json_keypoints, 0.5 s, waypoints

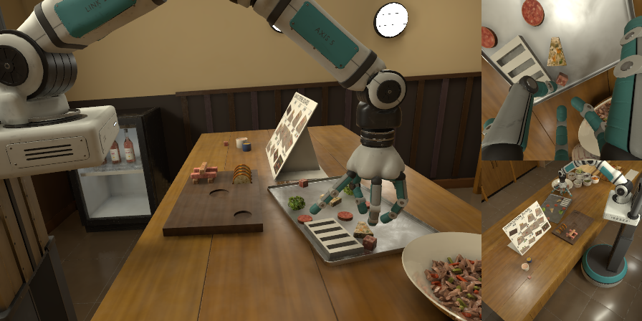R 674 -209 89, 0 0 -100, 3 -100 0, 34, tips 0 -25 147, 113 -36 129, 14 20 147, -15 20 147, -113 -37 129. Base. Camera 276 -684 402, 24 92 -30, 96 -27 -7
{"arm": {"points": [673.8, -208.0, 209.1, 672.9, -181.7, 88.9, 674.4, -235.4, 89.2], "thumb": [0.0, -25.3, 146.5], "index": [112.8, -36.3, 129.2], "middle": [14.4, 19.8, 147.0], "ring": [-14.7, 20.1, 146.6], "little": [-113.3, -37.0, 128.7]}, "base": [0.0, 0.0, 0.000]}

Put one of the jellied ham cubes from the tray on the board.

{"arm": {"points": [673.8, -206.0, 156.5, 672.5, -179.6, 36.4, 674.5, -233.5, 36.7], "thumb": [0.0, -24.9, 146.5], "index": [112.4, -36.3, 129.7], "middle": [14.5, 19.9, 147.0], "ring": [-14.8, 20.1, 146.6], "little": [-113.5, -37.1, 128.4]}, "base": [0.1, 0.1, 0.000]}
